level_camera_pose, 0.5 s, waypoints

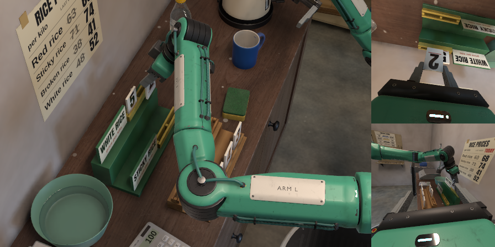R 249 1007 1145, -61 7 -79, -77 -28 57, 110. L -87 1099 1000, -50 84 20, -38 -1 -92, 49. Camera 1316, 0 79 61, 100 0 0
R562752536439507421423472557110 L478775500450584520462499408049

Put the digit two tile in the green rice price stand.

L471781510450584521461500408038
